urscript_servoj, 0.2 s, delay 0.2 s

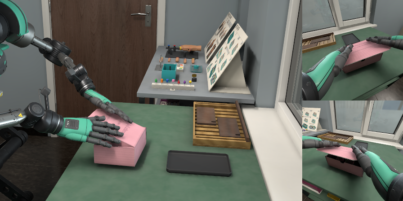R joints 37 64 -61 129 9 -35 94, 456 -78 73, 18 57 -80, 98 1 22, 32, tips 58 102 77, 27 143 97, 5 154 102, -23 146 96, -40 122 85. L joints 46 52 -64 125 26 -49 80, 460 29 72, 3 -52 -86, -99 8 -8, 32, tips 56 -103 75, 27 -145 95, 5 -156 99, -22 -144 98, -40 -120 88. Torso joints 215. Base. Camera 738 -1159 603, -8 94 -34, 100 9 2
servoj([0.6461, 1.1173, -1.0584, 2.2494, 0.1582, -0.6112, 1.6362]) # right
rq_move(171) # right
set_thumb([0.058, 0.102, 0.077]) # right
set_index([0.027, 0.143, 0.097]) # right
set_middle([0.005, 0.154, 0.102]) # right
set_ring([-0.023, 0.146, 0.096]) # right
set_little([-0.040, 0.122, 0.085]) # right
servoj([0.8079, 0.9119, -1.1111, 2.1736, 0.4617, -0.8469, 1.3939]) # left
rq_move(170) # left
set_thumb([0.056, -0.103, 0.075]) # left
set_index([0.027, -0.145, 0.095]) # left
set_middle([0.005, -0.156, 0.099]) # left
set_ring([-0.022, -0.144, 0.098]) # left
set_little([-0.040, -0.120, 0.088]) # left
set_torso([0.215])
set_base([0.000, 0.000, 0.0000])

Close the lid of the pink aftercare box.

servoj([1.0804, 1.2350, -1.1685, 2.2622, 1.1694, -0.6841, 1.0361]) # right
rq_move(177) # right
set_thumb([0.055, 0.105, 0.073]) # right
set_middle([0.004, 0.154, 0.101]) # right
set_ring([-0.016, 0.143, 0.100]) # right
servoj([1.0595, 0.8256, -1.0602, 1.9466, 1.1861, -1.0846, 0.7736]) # left
rq_move(177) # left
set_thumb([0.055, -0.104, 0.074]) # left
set_index([0.027, -0.143, 0.097]) # left
set_middle([0.004, -0.153, 0.102]) # left
set_ring([-0.017, -0.144, 0.099]) # left
set_little([-0.040, -0.123, 0.085]) # left
set_torso([0.214])
